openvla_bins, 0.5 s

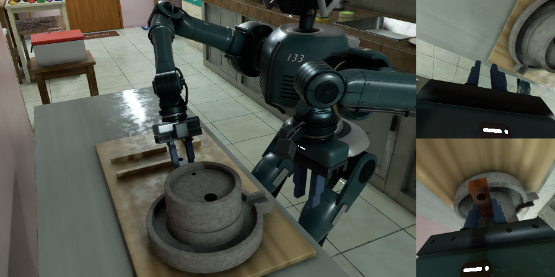R -58 72 932, 19 98 10, 92 -22 33, 27. L 176 101 664, 4 88 48, -56 -38 74, 23. Base. Camera 637, -3 -88 -48

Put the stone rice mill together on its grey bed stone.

130 131 123 128 128 128 0 128 128 128 128 128 128 54 128 128 128
